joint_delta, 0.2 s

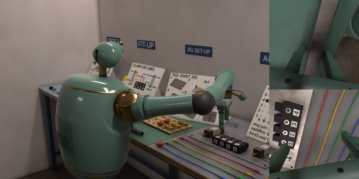R joints 127 69 -108 96 -121 119 -131, 480 -424 172, 0 -1 -100, -89 -45 0, 110. L joints 91 45 -95 137 110 -104 38, 337 153 17, 0 -1 -100, -100 -5 0, 40. Torso joints 271. Base. Camera -697 -1320 707, 58 78 -25, 80 -60 -4

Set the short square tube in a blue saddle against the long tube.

L501500500499502500499461 B500500500
